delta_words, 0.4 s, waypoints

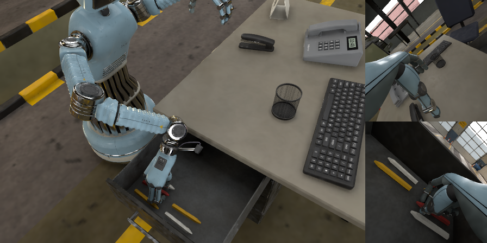R -146 926 447, 5 100 8, -53 9 -84, 15, tips 16 73 126, 26 105 127, 7 105 127, -9 63 72, -20 61 62. L 41 516 894, 0 100 0, -79 0 61, 108, tips 16 -23 126, 25 -155 127, 6 -155 127, -11 -156 122, -28 -156 103. Camera 943, -6 77 64, 100 8 0

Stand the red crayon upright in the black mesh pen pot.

R right 0 close 10t500502501i500495500m500495500r500500499l501500499 L right 0
